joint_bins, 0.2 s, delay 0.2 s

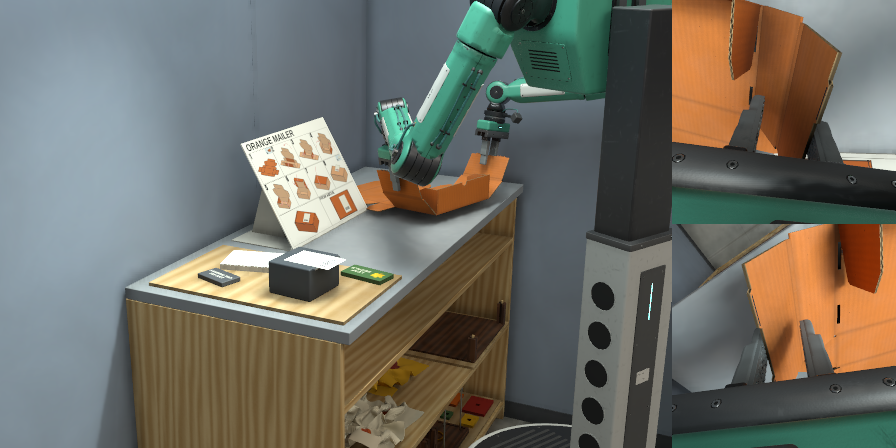R joints 39 36 -55 81 62 -78 24, 597 -241 114, -3 20 -98, -15 97 20, 31. L joints 19 17 -31 93 34 -93 40, 541 137 113, 2 -20 -98, -15 97 -20, 37. Torso joints 928. Base. Camera -1298 1627 730, 79 -54 -30, -57 -82 0

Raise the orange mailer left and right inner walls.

128 129 129 128 129 129 127 116 128 129 129 129 129 128 127 116 128 128 128 128
